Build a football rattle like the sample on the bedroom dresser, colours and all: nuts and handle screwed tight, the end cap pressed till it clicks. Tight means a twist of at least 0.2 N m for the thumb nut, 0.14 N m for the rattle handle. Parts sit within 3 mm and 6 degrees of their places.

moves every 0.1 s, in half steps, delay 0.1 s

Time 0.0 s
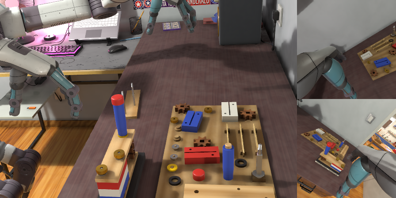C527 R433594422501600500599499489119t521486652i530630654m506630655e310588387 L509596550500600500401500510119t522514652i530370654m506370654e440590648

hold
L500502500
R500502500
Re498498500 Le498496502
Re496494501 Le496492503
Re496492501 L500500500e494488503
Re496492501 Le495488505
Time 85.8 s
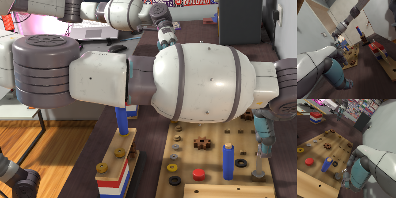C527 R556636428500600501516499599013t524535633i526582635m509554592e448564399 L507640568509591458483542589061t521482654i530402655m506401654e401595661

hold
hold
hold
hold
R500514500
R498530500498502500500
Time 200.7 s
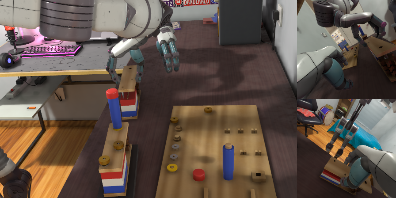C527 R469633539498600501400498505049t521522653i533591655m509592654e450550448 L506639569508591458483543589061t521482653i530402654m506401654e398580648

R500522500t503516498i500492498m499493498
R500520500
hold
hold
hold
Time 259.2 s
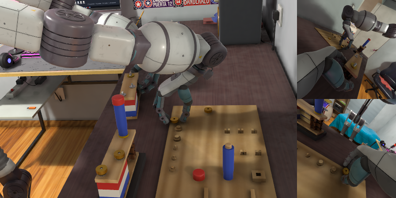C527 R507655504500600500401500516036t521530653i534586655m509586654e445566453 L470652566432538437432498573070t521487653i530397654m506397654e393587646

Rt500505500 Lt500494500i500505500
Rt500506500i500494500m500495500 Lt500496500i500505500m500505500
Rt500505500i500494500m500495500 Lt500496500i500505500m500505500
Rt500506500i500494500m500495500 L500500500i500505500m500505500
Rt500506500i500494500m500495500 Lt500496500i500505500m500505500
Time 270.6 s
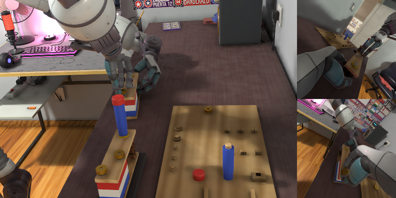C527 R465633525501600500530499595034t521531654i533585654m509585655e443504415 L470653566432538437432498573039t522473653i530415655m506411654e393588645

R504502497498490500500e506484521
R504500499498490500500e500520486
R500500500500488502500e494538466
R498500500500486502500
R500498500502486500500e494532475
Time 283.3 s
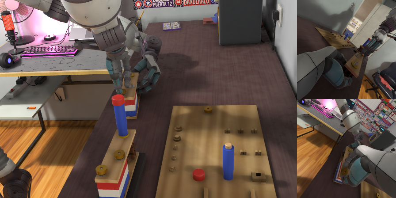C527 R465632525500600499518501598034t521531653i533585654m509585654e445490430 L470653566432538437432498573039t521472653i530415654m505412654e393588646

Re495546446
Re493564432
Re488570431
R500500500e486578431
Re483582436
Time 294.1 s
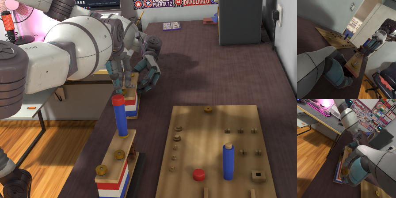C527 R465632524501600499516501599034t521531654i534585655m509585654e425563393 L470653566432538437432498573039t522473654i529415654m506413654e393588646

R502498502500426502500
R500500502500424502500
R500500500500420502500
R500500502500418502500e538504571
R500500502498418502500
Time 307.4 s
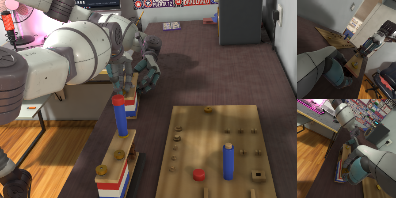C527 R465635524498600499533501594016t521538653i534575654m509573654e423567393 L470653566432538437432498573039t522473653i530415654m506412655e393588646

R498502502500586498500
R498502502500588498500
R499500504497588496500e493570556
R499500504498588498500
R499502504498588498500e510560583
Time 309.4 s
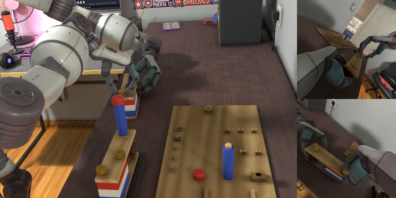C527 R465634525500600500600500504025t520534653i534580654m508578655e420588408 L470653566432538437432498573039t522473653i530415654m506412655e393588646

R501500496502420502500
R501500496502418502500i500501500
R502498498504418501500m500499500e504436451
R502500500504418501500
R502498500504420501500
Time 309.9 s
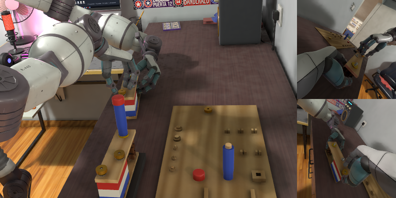C527 R464633525500600499574501567034t521531653i534585655m509585654e420574395 L470653566432538437432498573039t522473653i530415654m506412655e393588646

R504498497502422502500
R502498500502424502500e529440503
R502500500502428502500e533444515
R502500500502428502500
R504500499501428504500
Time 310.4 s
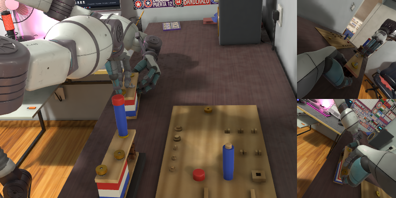C527 R465633525501600499517500599034t521531653i534585655m509585654e427559394 L470653566432538437432498573039t522473653i530415654m506412655e393588646

R502500500501424504500
R500500502500422502500
R500500502500418502500
R500500502500418502500e539504573
R500500502498418502500
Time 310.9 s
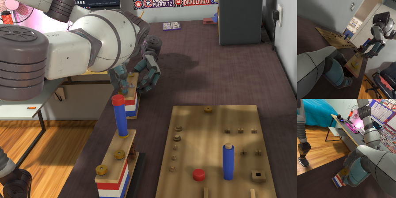C527 R465633525501600500453500588034t521531653i534585655m509585654e433560404 L470653566432538437432498573039t522473653i530415654m506412655e393588646

R500500502498418500500
R498500502498416500500e539492585
R500500502498418500500
R500498502498418500500e536476583
R498502500496418501500e536466581
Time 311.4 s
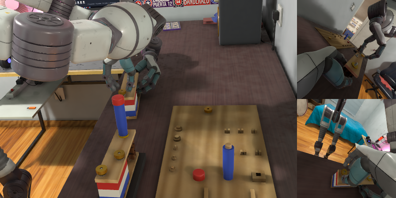C527 R465633525500600502407500537034t521531653i534585655m509585654e442559423 L470653566432538437432498573039t522473653i530415654m506412655e393588646

R500498500498416500500
R500500500498416500500e525472573
R500504500498424498500
R500514500496440499500
R498518500496460499500
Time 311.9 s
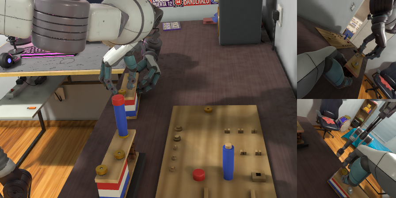C527 R465633525500600502405500469034t521531653i534585655m509585654e448552440 L470653566432538437432498573039t522473653i530415654m506412655e393588646

R498512500498480500500
hold
hold
R500502500
hold
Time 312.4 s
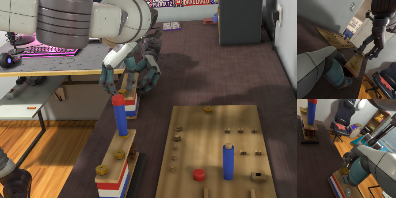C527 R465635525499600501412500452034t521531653i534585655m509585654e449553444 L470653566432538437432498573039t522473653i530415654m506412655e393588646

hold
hold
Rt500501500i500499500m500499500
R502500498500502500500t500505500i500495500m500495500
hold
Rt500504500i500495500m500495500
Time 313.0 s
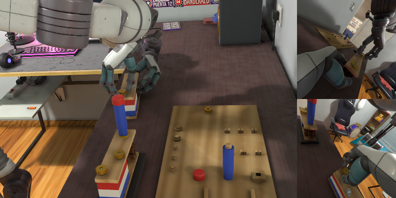C527 R465636525499600500412500453029t521533653i534582655m509583654e449553444 L470653566432538437432498573039t522473653i530415654m506412655e393588646

Rt500504500i500495500m500495500
R500500500500502500500i500495500m500495500
Rt500504500i500495500m500495500
R500500500500504500500t500501500i500499500m500499500
R500500500500508500500t501505499i499498499m500498499
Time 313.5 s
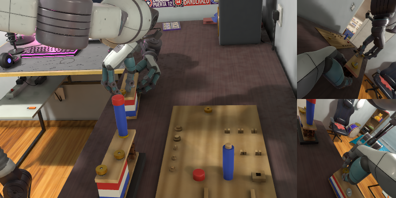C527 R465635525499600500411500454019t521537653i534576655m509577655e449553444 L470653566432538437432498573039t522473653i530415654m506412655e393588646

R500500500500520500500t501509497i499496498m500497498
R500500500500546500500t501511497i499495498m499495498e493508471
R500500500500570500500
R500498500500584500500t501511498i499494499m499494498e481516434 Lt501489498i499506499m501505498
R500500498502588500500
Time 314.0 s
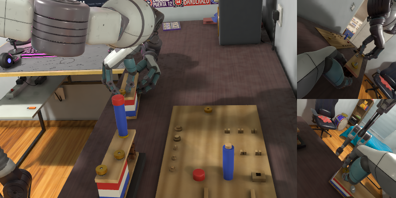C527 R465636525500600500401500488017t521539653i534576654m508576654e447555438 L470653566432538437432498573039t522473653i530415654m506412655e393588646

R500498500502588500500t502510497e472516418
R500500500502588500500
R500500500502588500500e465510413
R500498500502588500500
R500498500504588499500e461500413
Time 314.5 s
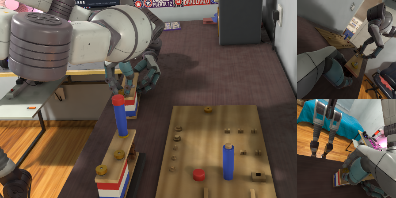C527 R465636525500600499420501560016t521539653i534576655m508575654e441558419 L470653566432538437432498573039t522473653i530415654m506413654e393588646

R500500500504588499500
R500498500504586499500
R498498500504584499500e467484435
R498498500502580500500
R498498500502574500500t501512497i499495498m500498499e470498456
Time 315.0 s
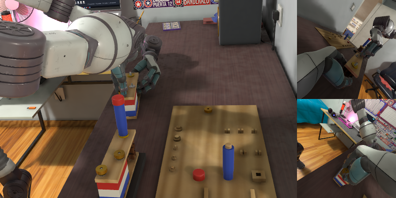C527 R465636524500600499482501598016t521539653i534575655m508574654e432557400 L470653566432538437432498573039t522473653i530415654m506413654e393588646

R496500503502570500500e457548465
R498500502502570498500e449576472
R498500500500574498500
R502498502500578498500
R501498504500582498500t504511498m500496499
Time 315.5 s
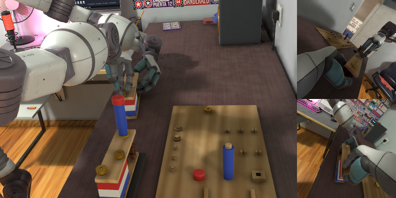C527 R465636524499600500544500590015t519539653i534574654m508575654e423566392 L470653566432538437432498573039t522473653i529416654m506413654e393588646

R500500502500586498500
R498498502497588496500
R500500502498588498500e498572557
R501498504496588499500
R502500502496588499500e510562583
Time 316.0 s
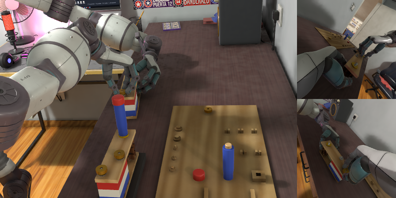C527 R465636524499600502593500537015t519539653i534574654m508575654e417583399 L470653566432538437432498573039t522473653i529415654m506413654e393588646

R501498504496586499500e519544588
R498498502496558499500t505511497
R498500502496526499500
hold
hold
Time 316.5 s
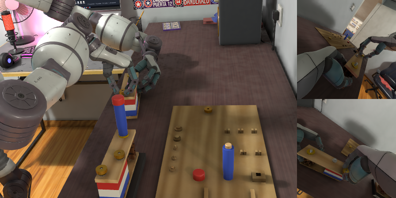C527 R465636525500600501599500489015t520540653i534575654m508575654e419592413 L470653566432538437432498573039t522473653i529416654m506413654e393588646

hold
Rt502506499i499497499m500498499
Rt500501500i500499500m500499500
Rt500499500i500501500m500501500
R500500500498496500500
R500500500498490500500t500499500i500501500m500501500
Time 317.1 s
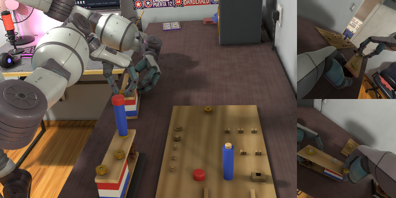C527 R465635525501600501599499489017t520538653i534575655m508576655e420592413 L470653566432538437432498573039t522473653i529416654m506413654e393588646

R498498500498482500500i500502500m500501500
R498490500498474502500t500496500i500505500m500505500e505474473
R500482500500462502500t501493499i500508500m500509499e505462461
R502484498500444500500t501494500m501508499e500452443
R499494496500426500500m501504500e492446430
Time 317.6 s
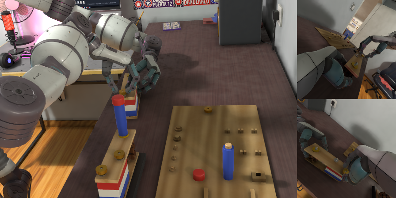C527 R465633525500600500600500507026t520534653i534580654m508582655e421588409 L470653566432538437432498573039t522473653i529415654m506413654e393588646

R499500496502416502500m501500500
R501500496502414502500
R502502498502416502500e504434451
R504498497502416502500
R504498497503420504500
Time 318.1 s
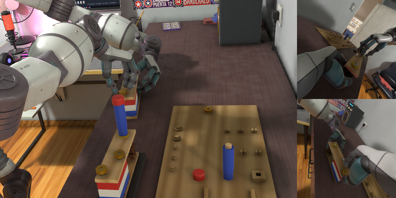C527 R465633525501600498573500569034t521531653i534584654m509585654e421573395 L470653566432538437432498573039t522473653i530415654m506413654e393588645

R504500497503424504500
R502500500503426504500e531440505
R502500500502428502500e535446516
R504500499502428502500
R502502500500426502500
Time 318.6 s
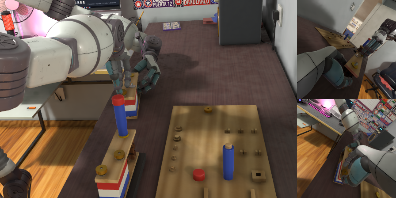C527 R465633525501600500515500599034t521531653i534584654m509585654e427558394 L470653566432538437432498573039t522473653i530415654m506413654e393588646

R502500500501422504500
R500498502498418502500
R500500500498416502500
R500500502498414502500e539502576
R500502502498414502500
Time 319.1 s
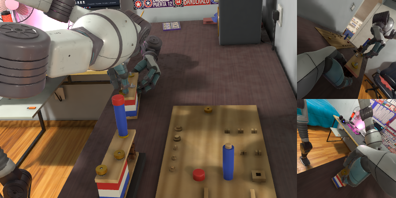C527 R465633525501600501450500587034t521531653i534584654m509585654e434559405 L470653566432538437432498573039t522473653i530415654m506413654e393588646

R500500502498414500500
R498502500496414501500e539490589
R500500500496414501500
R500500502496414501500e537472589
R498500502496414501500e535464585
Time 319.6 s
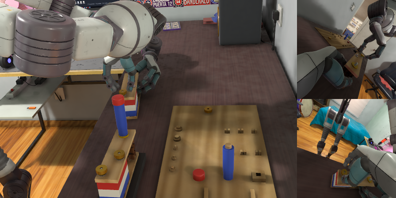C527 R465633525501600501405500531034t521531653i534584654m509585654e443558424 L470653566432538437432498573039t522473653i530415654m506413654e393588646

R500502500496418501500
R500510500496432501500 Lm499503499
R498520498496452501500e512496545
R500514500498474500500
R500506498
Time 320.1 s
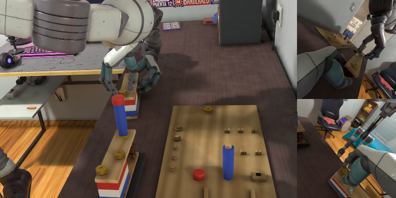C527 R465635525500600501405500470034t521531653i534584654m509585654e448553440 L470653566432538437432498573039t522473653i530415654m506413654e393588646

hold
hold
hold
Rt500501500
R502504500t500505500i500497500m500497500
R502506498t500506500i500493500m500493500
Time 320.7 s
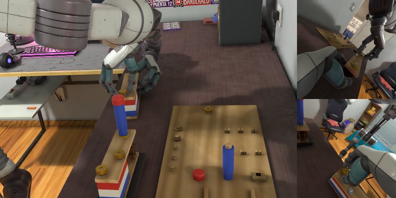C527 R465635525500600500406500466033t521531653i534584654m509585654e448553441 L470653566432538437432498573039t522473653i529415654m506413654e393588646

R502506498t500506500i500490500m500490500
R500502500500502500500t500505500i500495500m500495500
Rt500505500i500496500m500495500
Rt501505498i499497499m500498499
Rt502517495i498491497m499492497
R500502500500502500500t503524491i497487495m499490495
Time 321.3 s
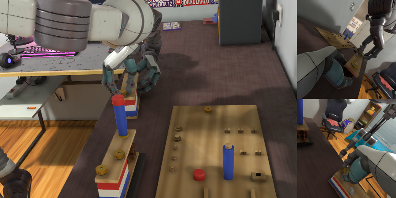C527 R465636525500600500406500467018t521538654i534576655m509576654e448553441 L470653566432538437432498573039t522473653i529415654m506413654e393588646

R500500500500510500500t502518494i498491497m499493497
R500500500500520500500i499490497m500493497
R500500500500544500500t502518495
R500500500500568500500i498489497e485512446
R500500498500582500500
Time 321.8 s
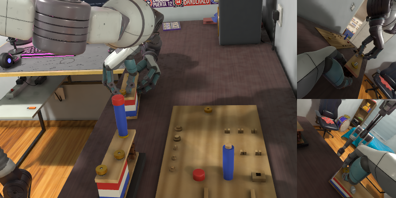C527 R465636525500600500403500476015t521539652i534576654m509574653e447555438 L470653566432538437432498573039t522473653i529415654m506413654e393588646

R500500498502586500500t502520494i497489497m499492497
R500500498502586500500t502522493i498488496e469514416
R500500498502586500500i498487496m499491497
R500500500502584500500t502521493i498488496m500492497
R500500500502584500500t502519494i498489496e461502415
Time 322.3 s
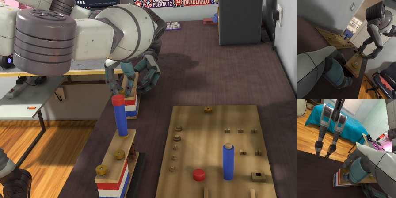C527 R465636525500600499414501551015t521540653i534575655m509574654e441558420 L470653566432538437432498573039t522473653i529415654m506413654e393588646

R500500498502586500500t502518494m500494497
R500500498502586500500t502517495i498490497 Lt500489498
R498500500504582499500i498491497m499494498e466486431
R498500500504578497500
R498500500502574498500
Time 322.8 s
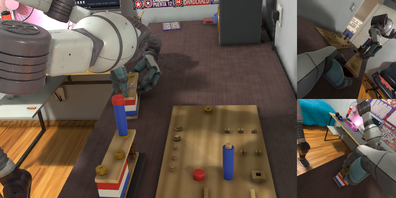C527 R465636524499600499470501595015t520539653i534575655m509574654e433557402 L470653566432538437432498573039t522473653i529415654m506412654e393588646

R498500500502568498500e473502462
R498500500502566498500
R498500500500566500500t503517495
R498500500500566500500t504516495
R498500500500562498500
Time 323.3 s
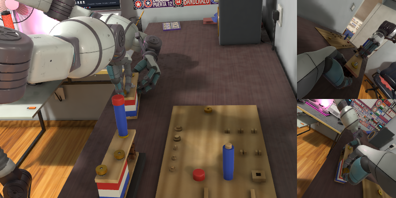C527 R465636524499600500530501596015t519539653i534575654m509575654e427557393 L470653566432538437432498573039t521473653i529415654m505412654e393588646

R498500502499554496500
R500500502500548498500
R500500500500546498500
R500500500500546498500t505518495m500493497
R500500502498546498500
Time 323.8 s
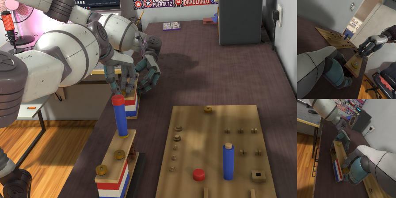C527 R465636524499600501569500572016t519539653i534575654m509575654e422568393 L470653566432538437432498573039t521473653i529415654m505412654e393588646

R500500502498546498500
R500500500498546498500e503532530
R498500500498546498500
R500500500498546498500t508518495
R500500502498546500500
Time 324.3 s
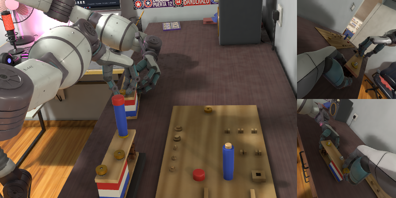C527 R465636524500600501592500540016t517539653i534574654m509576654e421577399 L470653566432538437432498573039t521473653i529415654m505412654e393588646

R500500502496546501500e510530545
R500500502496546501500
R500500500496546499500
R500500500498546498500
R500500500498546500500e509528551
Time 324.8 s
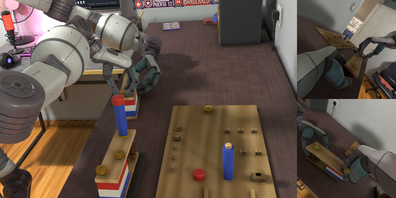C527 R465636525499600501600500506014t519540653i534572654m509576654e422586408 L470653566432538437432498573039t521473653i529415655m505412654e393588646

R500500500498546500500t507516495i499494498m499490496
R500500500496546501500
R500500500496534501500
hold
hold
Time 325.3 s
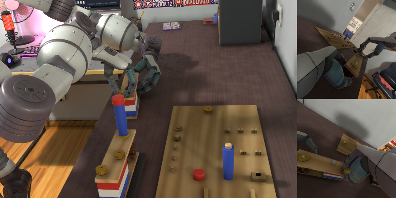C527 R465637525500600501594501466014t519540652i534572654m509576655e423593420 L470653566432538437432498573039t521472653i529415655m505412654e393588646

hold
hold
R500500498500518500500
R500500498500534500500e500518535
R500500502500538500500e509510539
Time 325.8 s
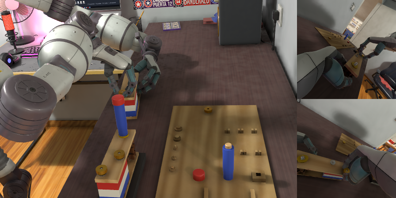C527 R465636525500600500592500462014t519540652i534572654m509576655e423594422 L470653566432538437432498573039t521472653i529415655m505412655e393588646

R500500502500534500500e543458527
R500500500498532500500t508516496m500489495e568414519
R502500500498534500500e581386525
R502500500498540502500e575390534
R500502498498544502500t509517495m499489495e562404540
